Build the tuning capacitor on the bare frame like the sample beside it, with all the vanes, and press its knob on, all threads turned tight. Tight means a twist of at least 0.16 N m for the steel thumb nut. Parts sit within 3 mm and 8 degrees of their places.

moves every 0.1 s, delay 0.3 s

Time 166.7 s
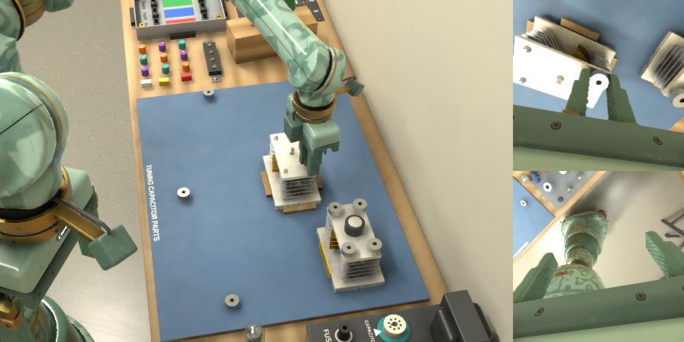C546 R450639338500600500470500405110e393602297 L517724464500600500525500403021e470650515

L500500500500558500500
L500500500500558500500
L500500499500558500500
L500500499500559500500e500502500
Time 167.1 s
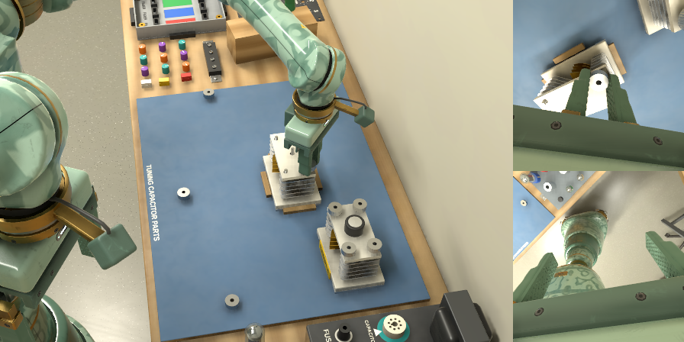C546 R450639339500600500470500405110e393601297 L517724464500600500440500420021e469652515

L499500499500559500500
L499500499500558500500
L499500499500558500500
L499500499500558500500
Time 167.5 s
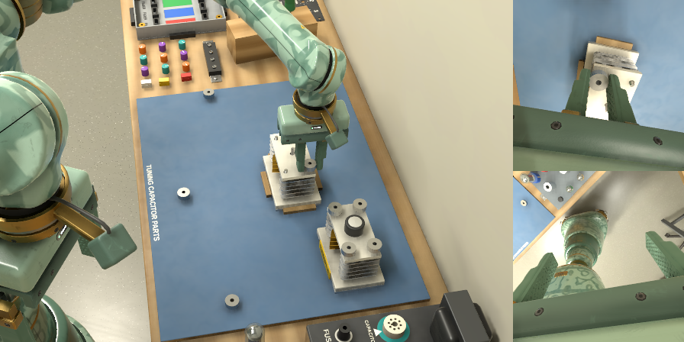C546 R450639339500600500470500405110e393602297 L517725464500600500400500496021e469654515

L499500499500559500500
L499500499500558500500
L499500499500557500500
L498500500500546500500
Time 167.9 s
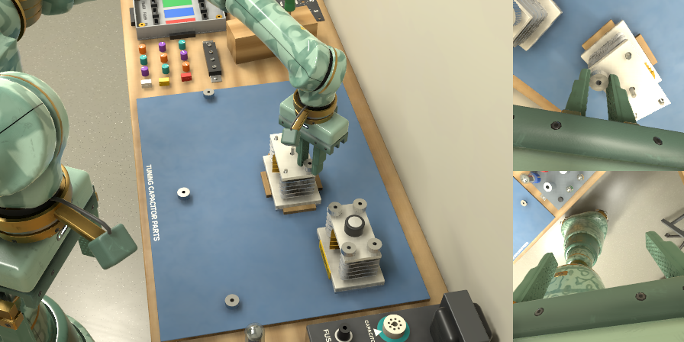C546 R450639339500600500470500405110e393602297 L518725464501600500434500575021e468657515

L498500500500533500500
L499500500500518500500
hold
hold
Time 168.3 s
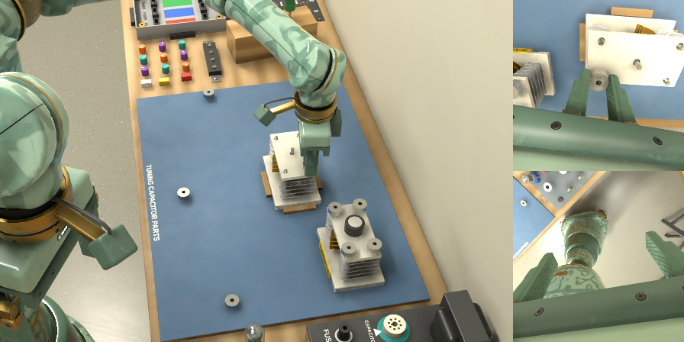C546 R450639338500600500470500405110e393602297 L518725464501600500504500600021e467659515

hold
L498499500500506500500e501496500
L498499500500513500500
L499500500500521500500
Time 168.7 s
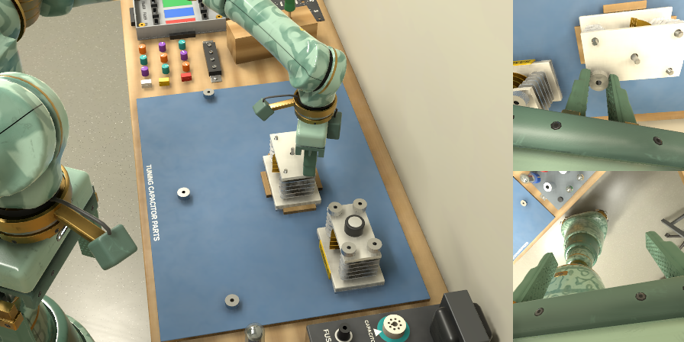C546 R450639338500600500470500405110e393602297 L518725464501600500514500599021e467660515

L499500500500526500500
L499499500500523500500
L499499500500517500500
L499499500500509500500
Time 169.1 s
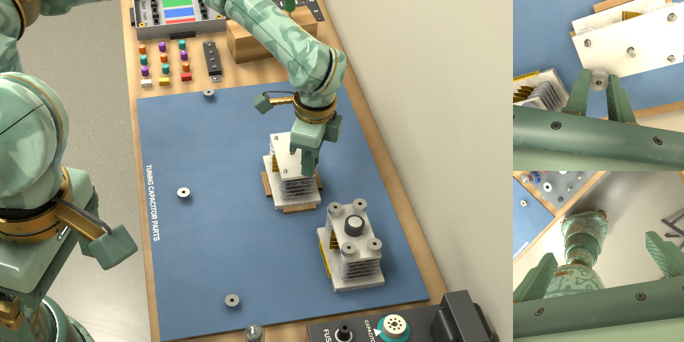C546 R450639338500600500470500405110e393602297 L518725463501600500538500593021e467659515

hold
hold
L499499501500500500510
L499499501500500500507
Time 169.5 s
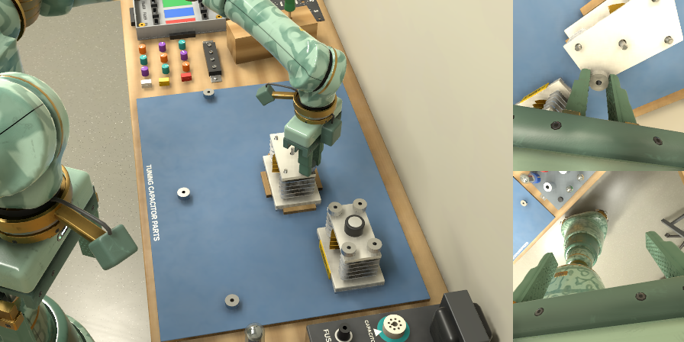C546 R450639339500600500470500405110e393602297 L518725463501600500556500583021e467660515

hold
L499500500
L500500500500498500500
L500500500500488500500
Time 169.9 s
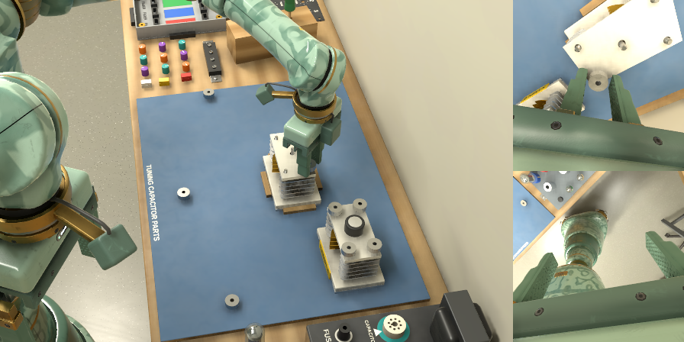C546 R450639339500600500470500405110e393602297 L517724464501600500556500583028e467660515

L499499500500475500500
L499499500500460500500
L500499500500449500500
L500500500500445500500
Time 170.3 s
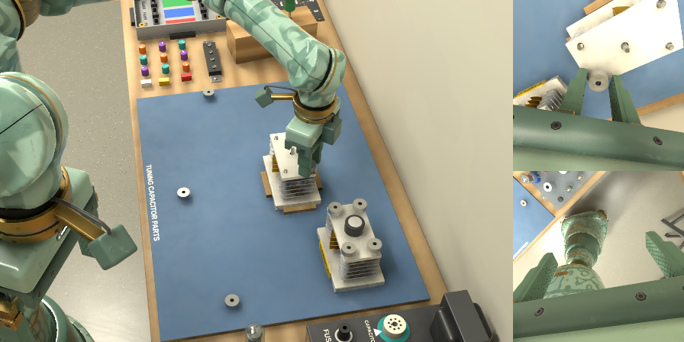C546 R450639339500600500470500405110e393602297 L517725464500600500545500589028e467660515

L500500500500443500500
L500499500500443500500
L499499500500445500500
L499499500500455500500e502493500
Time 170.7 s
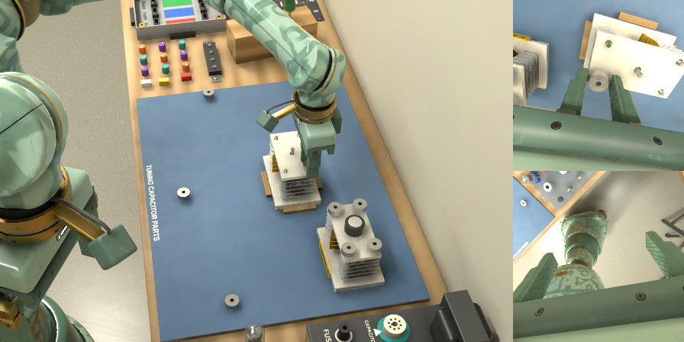C546 R450639339500600500470500405110e393602297 L517725464500600500480500598028e467658515

L499500500500468500471
L500499500500483500500
hold
hold
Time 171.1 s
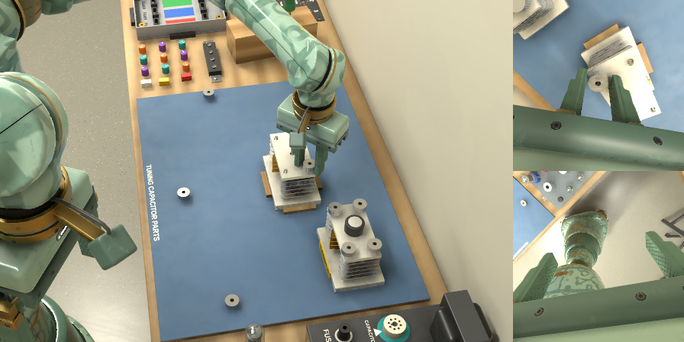C546 R450639339500600500470500405110e393602297 L517725464501600500416501555028e468656515

L500500500500501500500
L500500500500507500500
L500500500500514500500
L500500500500523500500
L500500500500530500500
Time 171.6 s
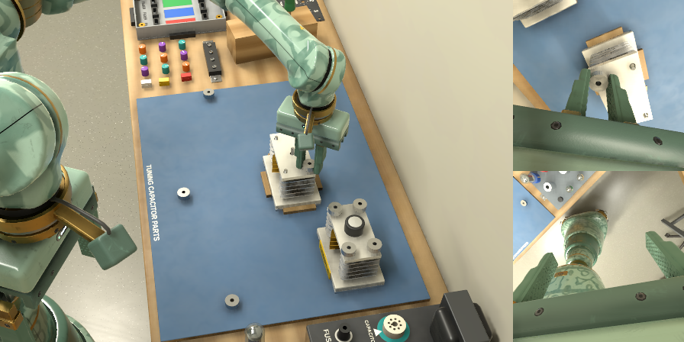C546 R450639339500600500470500405110e393602297 L517725463501600500409501542021e468656515

L500500500500532500500
L500500500500531500500
L500500500500526500500
L500500500500519500500
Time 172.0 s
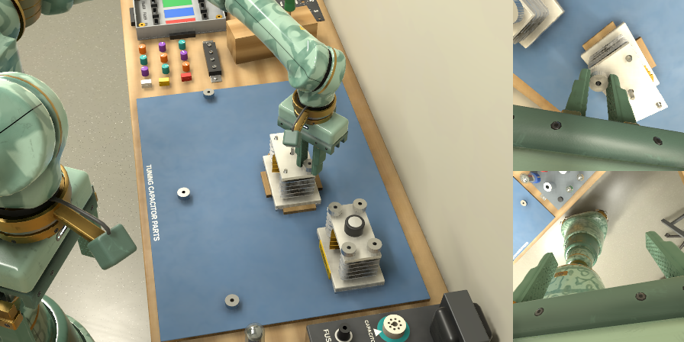C546 R450639339500600500470500405110e393602297 L517725464501600500427501569021e468657515

L500499500500510500500
hold
hold
L500499500500501500510
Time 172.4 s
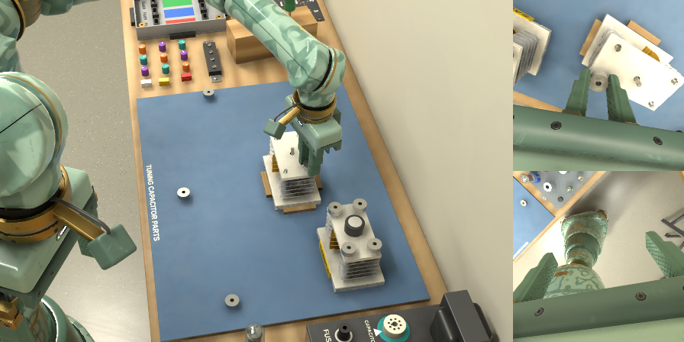C546 R450639339500600500470500405110e393602297 L517725464500600500458500591021e468658515

hold
hold
L499500500
L499499500
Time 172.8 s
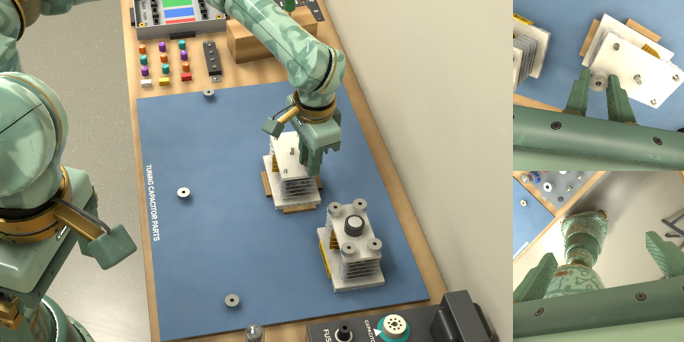C546 R450639339500600500470500405110e393602297 L517725464500600500461500592030e468658515

L499494500
L498488498500498500500
L493486489500489500500
L487487477500479500500
L479491463500467500500
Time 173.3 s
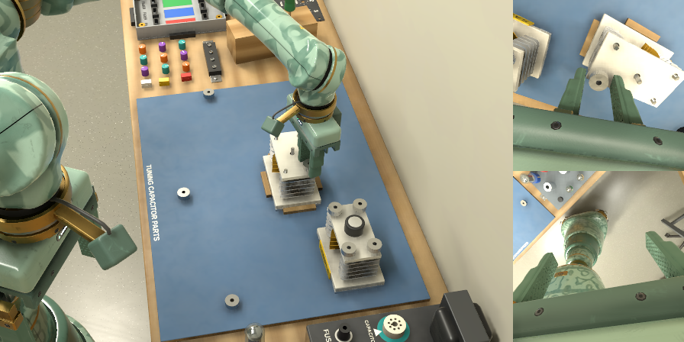C546 R450639339500600500470500405110e393602297 L517723463500600500461500592031e468657516

L472497452500456500500
L468499446500451500500e516493471
L468500445500449501503
L468505446500449501500
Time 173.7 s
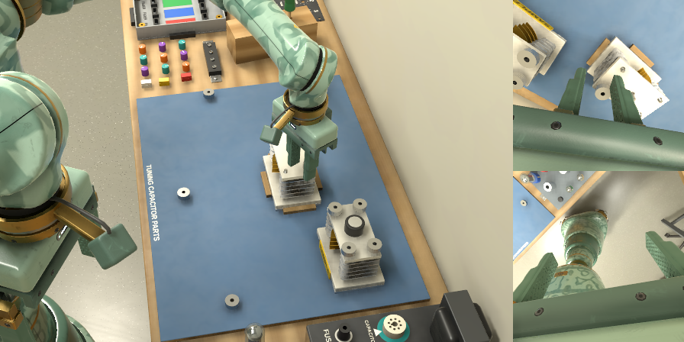C546 R450639339500600500470500405110e393602297 L512718454501600500435501576031e470655513

L468511446499449500500
L470524448499450500500
L472534452499454500500
L478533464500466500500
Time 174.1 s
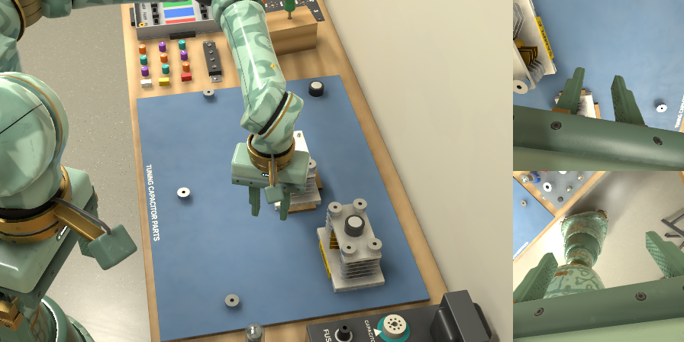C546 R450639338500600500470500405110e393602297 L498719430501600500400500510034e477653498

L486527477500478500500
L494515490499489500500
L498505498
hold
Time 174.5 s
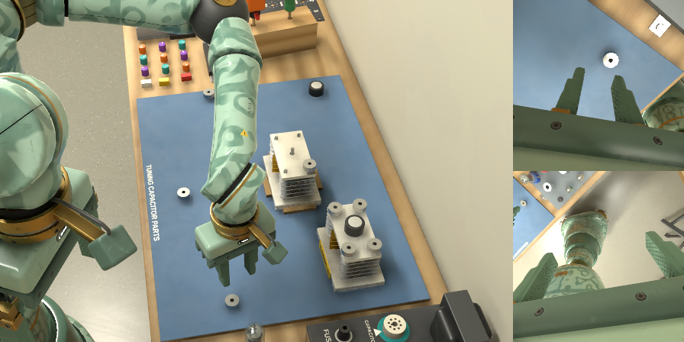C546 R450639338500600500470500405110e393602297 L486732409501600501415501447034e479658478

hold
hold
L500503500
L500507500
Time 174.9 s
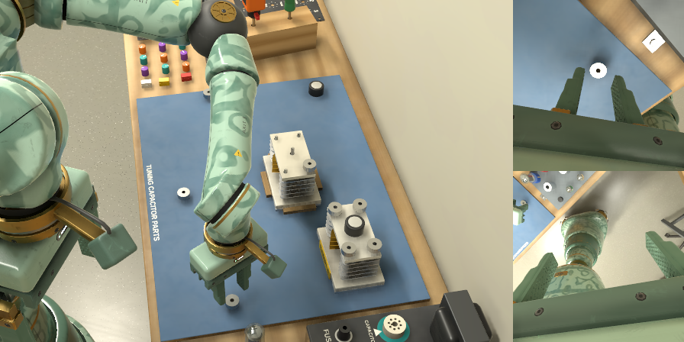C546 R450639339500600500470500405110e393602297 L484736406501600500421500439034e479661476

L500512500
L500516500
L500514500
L499509501
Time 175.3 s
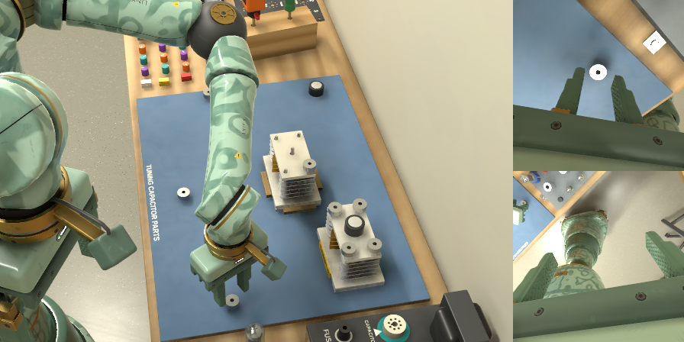C546 R450639338500600500470500405110e393602297 L484738406500600500421500439034e478662475

hold
L499501500500500500465
hold
hold
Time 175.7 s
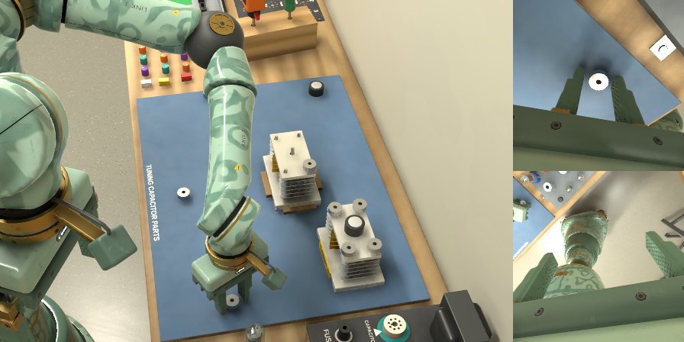C546 R450639338500600500470500405110e393602297 L485743406501600500421500439034e477665475

hold
L500498500
L500492500
L500482502500498500500
L502467509500492500500
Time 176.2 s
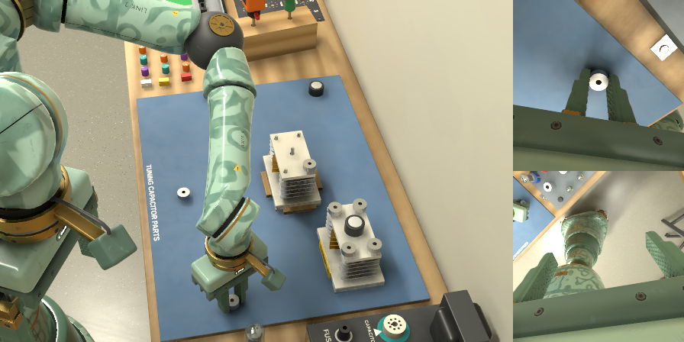C546 R450639339500600500470500405110e393602297 L484744407501600500421500439021e477665474

L505455520500483500500
L509453537500470500500
L512459552500458501500
L514473560500451501500
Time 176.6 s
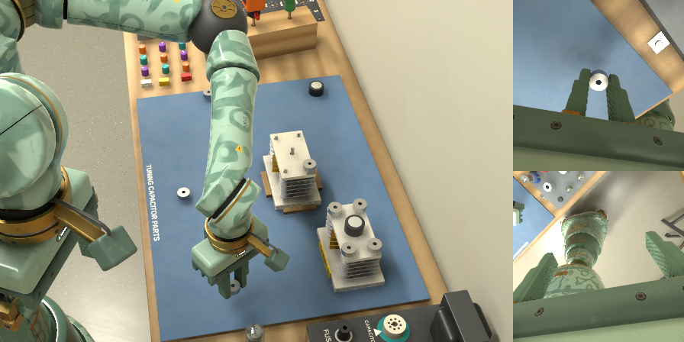C546 R450639338500600500470500405110e393602297 L485733409501600499427500432021e479660477

L515487562501448501500
L515495563501448501500
L514499562501448500500
L514500562501448500500
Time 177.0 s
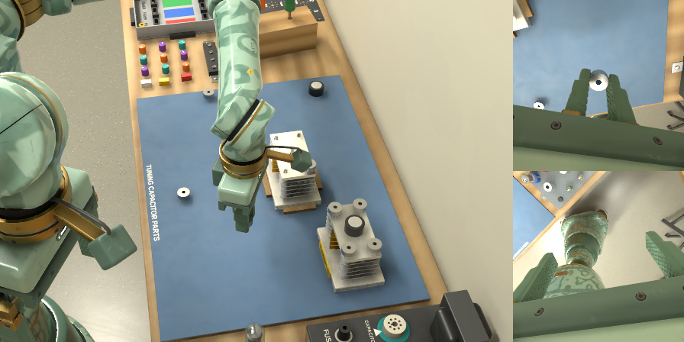C546 R450639339500600500470500405110e393602297 L491718432501600499483499402021e477647498

L515499562500449500500
L514500561500449500500
L514500559501451500500
L512500550501458500500
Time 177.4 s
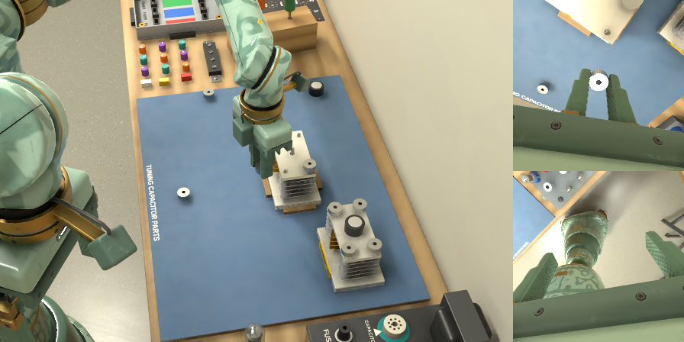C546 R450639338500600500470500405110e393602297 L496718456501600500550499413021e467643519

L508500537501469500500
L505499521501482500500
L502499508500493500500
hold
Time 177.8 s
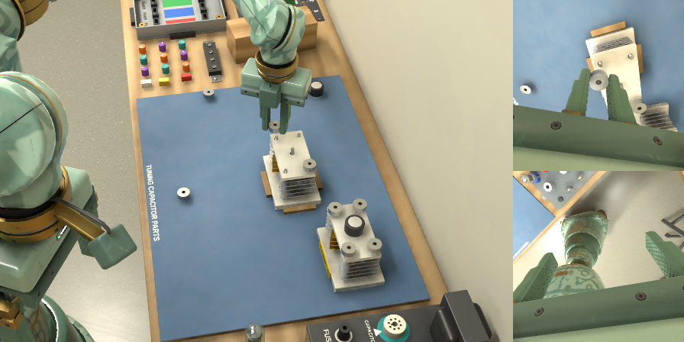C546 R450639339500600500470500405110e393602297 L503718483500600500597500475021e456642533

hold
hold
L499501497
L499502493
L498506490
